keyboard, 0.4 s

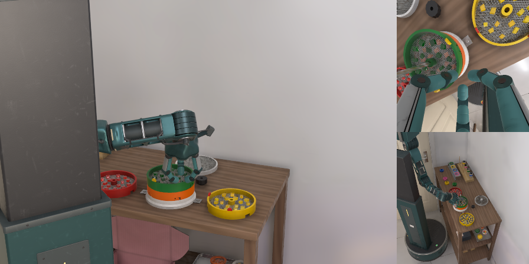R -45 722 1505, -2 96 29, 8 30 -95, 20, tips 0 -18 152, 16 9 152, -15 9 152. Base. Camera 830, 0 37 93, 100 0 0

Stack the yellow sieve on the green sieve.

> d36 f9 s16 i1 e16
